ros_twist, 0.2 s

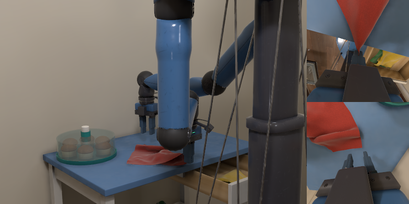R 592 -14 888, -1 0 -100, 93 37 -1, 34. L 266 23 854, 0 0 -100, 15 -99 0, 2. Base. Camera -984 1012 1401, 81 -55 -20, -56 -83 -3

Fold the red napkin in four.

right_twist: {linear: {x: 0.000, y: 0.000, z: 0.000}, angular: {x: 0.00, y: 0.00, z: 0.00}}
right_gripper: {position: 0.034}
left_twist: {linear: {x: 0.000, y: 0.000, z: 0.000}, angular: {x: 0.00, y: 0.00, z: 0.00}}
left_gripper: {position: 0.034}
cmd_vel: {linear: {x: 0.000, y: 0.000}, angular: {z: 0.00}}
